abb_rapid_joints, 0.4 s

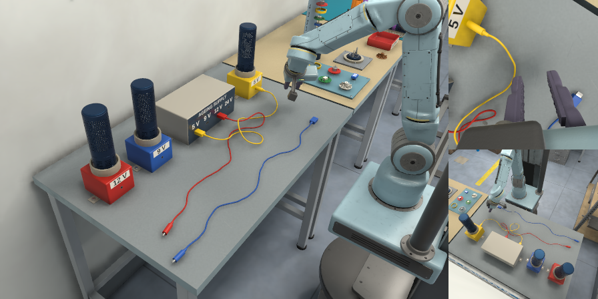R joints -16 9 -10 121 -48 44 69, 493 -20 101, 33 -35 -88, -73 -68 0, 29. Torso joints 320. Camera -22 1079 773, 45 -64 -63, -81 -59 3
MoveAbsJ [-16.4,8.7,-10.0,121.1,-47.6,44.2,68.6], vmax, fine, tool0;
g_MoveTo 28.5;
Set_torso [319.8];

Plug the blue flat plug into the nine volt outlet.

MoveAbsJ [-21.3,8.4,-10.8,123.0,-52.0,55.6,85.6], vmax, fine, tool0;
